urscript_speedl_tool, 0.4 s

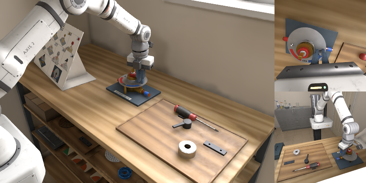R 11 559 1014, 1 100 2, 90 0 -43, 9. Base. Camera 639, 0 52 85, 100 1 0

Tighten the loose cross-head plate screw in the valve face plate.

speedl(in_tool([0.000, 0.000, 0.000, 0.00, 0.00, -0.20]), a=5)
rq_move(200)
set_base([0.000, 0.000, 0.000])
